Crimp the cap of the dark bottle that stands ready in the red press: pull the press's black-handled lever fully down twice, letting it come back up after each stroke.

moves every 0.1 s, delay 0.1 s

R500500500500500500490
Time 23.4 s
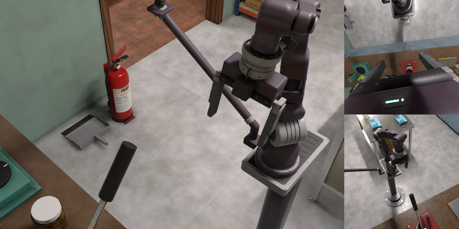C545 R534650393487599499579510439110e570610443

R500500500498514500500
R500500500495536499480
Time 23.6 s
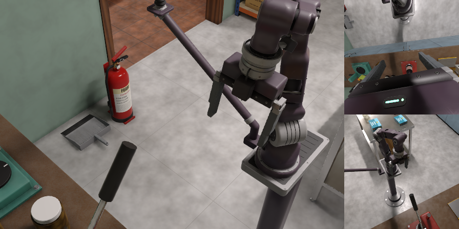C545 R534650393487599499578510438110e570610443

R500500500493552499500
R500500500493557499479
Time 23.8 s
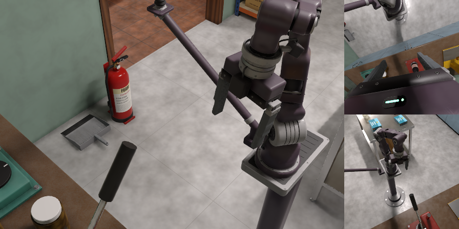C545 R534650393487599499556506417092e571610443

R500500500493557499500
R500500500492558499490
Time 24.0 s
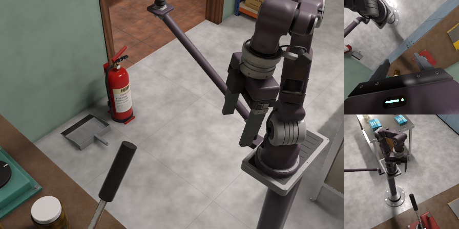C545 R534650393487599499519501402081e573610442

R500500500492557499500
R500500500493558499490
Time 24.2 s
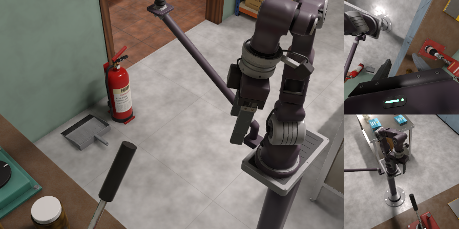C545 R534650393487599499478496403071e574610441

R500500500493557498500
R500500500492558498490
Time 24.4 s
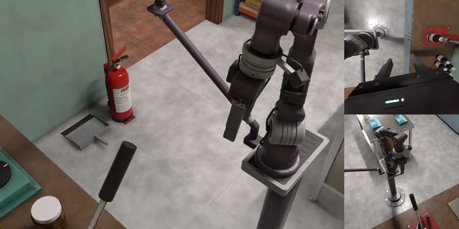C545 R534650393487599499442491419061e575610441

R500500500492558499500
R501500500493558499491
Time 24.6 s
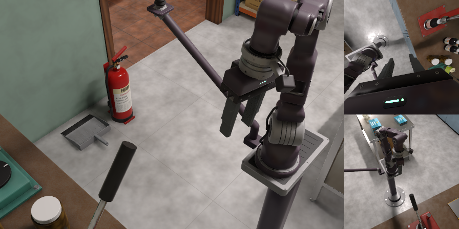C545 R534650393487599498414488450051e576610440

R500500500493557499500
R500500500492556499490
